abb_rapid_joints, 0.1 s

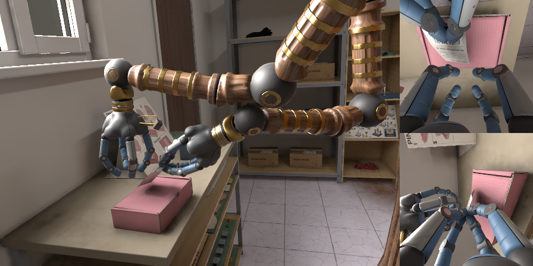R joints -24 -10 -14 110 -45 -52 -86, 620 0 143, 88 0 -47, -33 71 -63, 0, tips 0 -10 179, 16 1 177, 1 9 179, -12 0 179. L joints -50 40 53 77 -31 -99 -52, 735 22 136, 6 -1 -100, -65 76 -4, 47, tips 0 34 179, 34 0 179, 0 -33 179, -33 0 179. Torso joints 533. Base. Camera 266 786 454, 29 -92 -25, -96 -28 -8
T_ROB_R: MoveAbsJ [-23.8,-10.4,-13.9,110.4,-45.2,-52.4,-86.4], vmax, fine, tool0;
T_ROB_R: g_MoveTo 0.0;
T_ROB_R: Set_thumb [0.0,-9.5,178.6];
T_ROB_R: Set_index [15.7,0.8,176.8];
T_ROB_R: Set_middle [0.6,9.2,178.6];
T_ROB_R: Set_ring [-11.8,0.1,178.8];
T_ROB_L: MoveAbsJ [-49.9,40.3,52.8,77.3,-31.2,-99.0,-52.3], vmax, fine, tool0;
T_ROB_L: g_MoveTo 47.3;
T_ROB_L: Set_thumb [0.0,33.7,179.2];
T_ROB_L: Set_index [34.4,-0.3,179.4];
T_ROB_L: Set_middle [0.3,-33.2,178.9];
T_ROB_L: Set_ring [-33.3,-0.2,178.8];
Set_torso [533.2];
Set_base [0.0,0.0,0.0];

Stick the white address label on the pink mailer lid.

T_ROB_R: MoveAbsJ [-23.8,-10.4,-13.9,110.4,-45.2,-52.3,-86.4], vmax, fine, tool0;
T_ROB_R: Set_thumb [0.0,-2.0,174.6];
T_ROB_R: Set_index [11.7,0.0,174.8];
T_ROB_R: Set_middle [-3.4,-1.8,171.7];
T_ROB_R: Set_ring [0.5,1.1,171.8];
T_ROB_L: MoveAbsJ [-49.8,40.4,52.7,77.1,-31.3,-98.9,-52.3], vmax, fine, tool0;
T_ROB_L: g_MoveTo 47.8;
T_ROB_L: Set_thumb [0.0,33.6,179.2];
T_ROB_L: Set_index [34.6,-0.1,179.4];
T_ROB_L: Set_middle [0.3,-34.2,179.1];
T_ROB_L: Set_ring [-33.7,-0.2,179.0];
Set_base [0.0,0.1,0.0];
